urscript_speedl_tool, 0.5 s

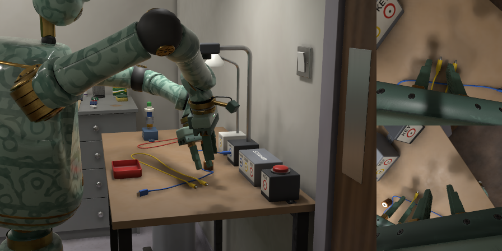R 59 359 1268, 17 98 14, -24 17 -96, 30. L 44 439 1420, 25 91 -33, -82 1 -58, 29. Base. Camera 503, 0 22 98, 100 1 0

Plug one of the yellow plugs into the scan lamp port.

speedl(in_tool([0.000, 0.000, 0.000, 0.00, 0.00, 0.00]), a=5) # right
rq_move(186) # right
speedl(in_tool([-0.008, 0.005, 0.016, -0.01, -0.01, 0.03]), a=5) # left
rq_move(188) # left
set_base([0.000, 0.000, 0.000])
